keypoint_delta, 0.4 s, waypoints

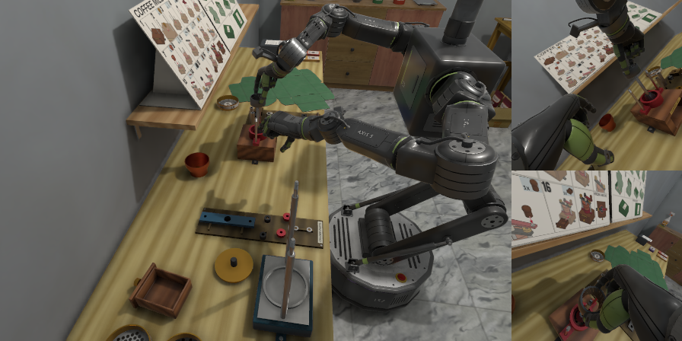R 10 524 990, -29 95 -8, -27 0 96, 32, tips 16 14 124, 15 78 125, 7 45 62, -10 43 56, -22 41 51. L 49 542 765, -39 87 30, 70 49 -51, 54, tips 15 0 125, 15 -94 125, 6 -44 74, -10 -40 66, -22 -39 60. Base. Camera 760, 0 66 75, 100 0 0

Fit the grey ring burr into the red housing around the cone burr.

R501556500495500515504500486t500521496i502480496m500499501r500500500l500500500 L500500500t500500500i501499500m500500500r500500500l500500500 B500500500
